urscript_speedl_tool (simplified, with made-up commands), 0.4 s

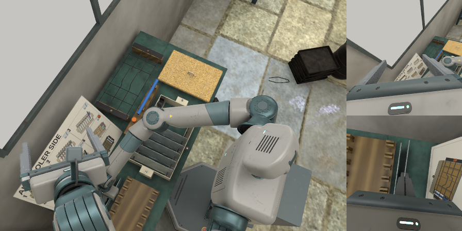R -250 1429 81, -15 94 -32, -90 0 43, 1. L -221 613 166, -43 61 66, 90 24 36, 128. Base. Camera 1460, 7 93 36, 100 -7 0

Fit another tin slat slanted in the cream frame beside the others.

right: speedl(in_tool([0.029, 0.000, -0.116, 0.00, 0.01, 0.04]), a=5)
right: rq_move(254)
left: speedl(in_tool([0.000, 0.000, 0.000, 0.00, 0.00, 0.00]), a=5)
left: rq_move(0)
set_base([0.000, 0.000, 0.000])
